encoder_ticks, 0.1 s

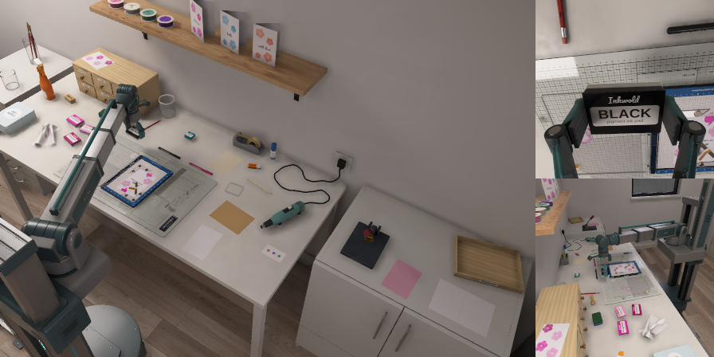R joints -23 96 135 136 0 -96 26, 720 283 868, 0 0 -100, -6 -100 0, 75. Torso joints 528. Base. Camera -398 -1046 2303, 61 33 -72, 53 -85 6
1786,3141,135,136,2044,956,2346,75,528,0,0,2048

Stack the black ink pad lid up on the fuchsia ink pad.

1725,3139,148,149,2045,958,2412,66,528,0,0,2048
